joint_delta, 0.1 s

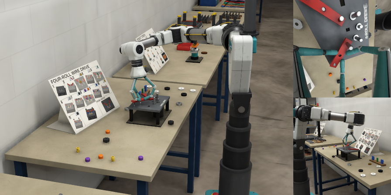R joints 82 44 -88 93 -86 84 105, 497 -118 97, -13 15 -98, -53 83 20, 26, tips 0 -21 167, 15 10 167, -16 10 167. Torso joints 366. Base. Camera 264 1995 927, 9 -93 -35, -100 -10 -1

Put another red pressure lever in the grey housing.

R495500498498496495498485t500503499i499498499m501498499 B500500500
